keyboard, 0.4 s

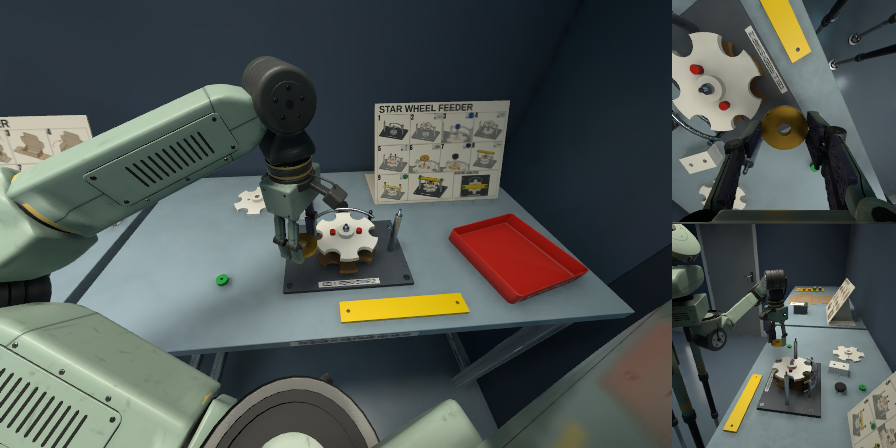R -65 315 287, 0 100 1, -44 1 -90, 56. Base. Head -25 43. Camera 462, 0 69 73, 100 0 0

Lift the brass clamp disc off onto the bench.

> a81 f58 s32 x9
